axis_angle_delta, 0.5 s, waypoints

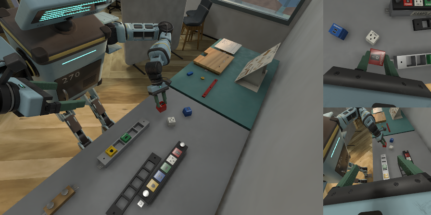R 423 -211 466, -4 83 -55, 100 7 3, 110. L 481 223 128, 46 -13 -88, -28 -96 -1, 39. Base. Camera 811 -338 805, -34 58 -74, 80 59 10

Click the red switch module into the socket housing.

right position: 0.0 0.0 0.0
left position: -1.4 -7.5 -0.1; rotation: 0.00 0.00 -1.00 38.4; gripper: 2.9
